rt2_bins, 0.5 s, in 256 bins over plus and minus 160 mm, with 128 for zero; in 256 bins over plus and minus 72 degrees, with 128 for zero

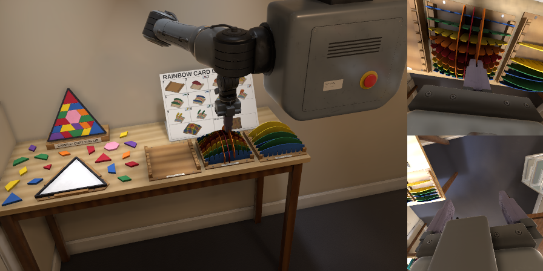R 465 -437 411, 0 0 -100, 0 -100 0, 94. L 399 155 107, 0 0 -100, -1 -100 0, 2. Base. Camera -777 506 840, 83 -18 -53, -23 -97 -4

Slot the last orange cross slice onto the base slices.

0 128 128 128 128 128 128 0 128 128 125 128 128 128 232 128 128 128
